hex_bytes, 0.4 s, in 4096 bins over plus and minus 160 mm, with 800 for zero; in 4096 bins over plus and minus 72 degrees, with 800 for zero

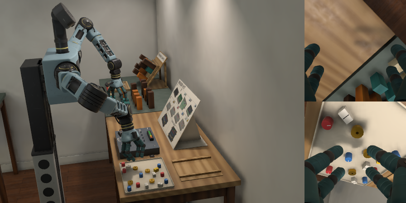R -117 820 1511, 20 95 -23, 76 0 65, 32, tips 19 -24 131, 19 24 131, -19 24 131, -19 -24 131. L -254 746 2145, 0 100 -1, -78 0 63, 99, tips 19 58 131, 19 -58 131, -19 -58 131, -19 57 131. Base. Camera 902, -2 34 94, 100 4 0

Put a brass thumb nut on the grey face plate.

7DA80A81A8028037FFB6A8008008008008008008008008008008008008057CE7FD8008008001DD8008008008008008008008008008008008007F88147FF
